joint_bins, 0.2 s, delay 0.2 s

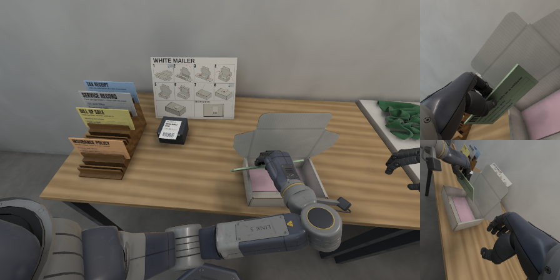R joints 83 70 -63 73 106 -89 -64, 449 -444 1007, 10 14 -99, 62 77 17, 42, tips 15 19 124, 21 76 125, 4 76 125, -13 76 122, -28 78 109. L joints -50 35 -24 79 -62 -104 61, 450 -101 964, 50 33 -80, -80 -17 -57, 0, tips 17 -38 124, 22 -53 125, 5 -52 124, -13 -51 121, -27 -49 109. Torso joints 581. Base. Head 11 49. Camera 109 13 1439, 64 13 -75, 20 -98 0

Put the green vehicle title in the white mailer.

128 128 128 128 128 128 128 112 128 128 128 128 128 128 128 128 128 128 128 128 128 128 128 119 141 127 82 127 137 160 0 128 128 128 128 128 128 128 128 128 128 128 128 128 128 128 128 128 128 128 128 128
